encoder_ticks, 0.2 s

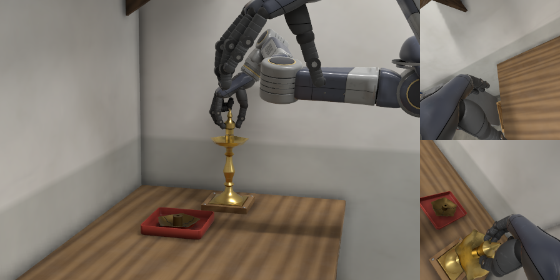R joints 18 94 79 73 -53 -102 -87, 458 -558 230, 0 -1 -100, 100 6 0, 26, tips 15 25 124, 24 66 125, 6 66 126, -10 40 66, -21 39 60. L joints 50 100 -32 78 68 -115 18, 501 327 445, 0 0 -100, -100 0 0, 96, tips 15 12 123, 21 -106 124, 4 -106 125, -13 -107 122, -28 -104 102. Torso joints 590. Base. Camera 637 1105 528, -7 -98 -20, -100 7 1
2253,3118,2945,2883,1450,886,1058,26,15,25,124,24,66,125,6,66,126,-10,40,66,-21,39,60,2613,3187,1689,2930,2819,739,2253,96,15,12,123,21,-106,124,4,-106,125,-13,-107,122,-28,-104,102,590,0,0,2048

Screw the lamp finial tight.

2164,3116,2930,2986,1405,1006,1240,9,16,39,121,23,61,124,6,60,124,-10,40,64,-21,40,58,2612,3195,1691,2920,2820,737,2250,96,15,12,123,21,-106,124,4,-106,125,-13,-107,122,-28,-104,102,585,0,0,2048
